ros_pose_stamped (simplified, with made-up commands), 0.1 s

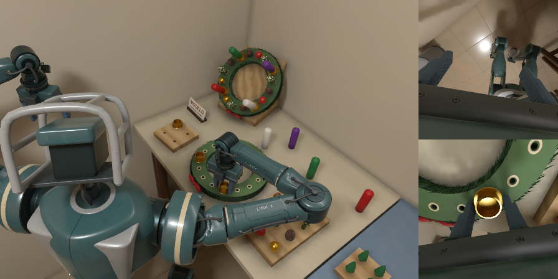R 331 -276 850, -1 0 -100, -34 -94 1, 45. L 302 286 1084, 0 0 -100, 0 -100 0, 110. Base. Camera -351 -334 1716, 72 12 -68, 19 -98 2
right_pose: {position: {x: 0.3308, y: -0.2756, z: 0.8501}, orientation: {x: 0.985, y: -0.173, z: -0.003, w: 0.003}}
right_gripper: {position: 0.0451}
left_pose: {position: {x: 0.3019, y: 0.2862, z: 1.0840}, orientation: {x: 1.000, y: 0.000, z: 0.000, w: 0.000}}
left_gripper: {position: 0.1100}
base: {forward: 0.0000, left: 0.0000, turn_left: 0.000}

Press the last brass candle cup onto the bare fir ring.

right_pose: {position: {x: 0.3315, y: -0.2763, z: 0.8591}, orientation: {x: 0.985, y: -0.173, z: -0.004, w: 0.003}}
right_gripper: {position: 0.0521}
left_pose: {position: {x: 0.3020, y: 0.2861, z: 1.0838}, orientation: {x: 1.000, y: 0.000, z: 0.000, w: 0.000}}
base: {forward: -0.0001, left: 0.0000, turn_left: 0.000}
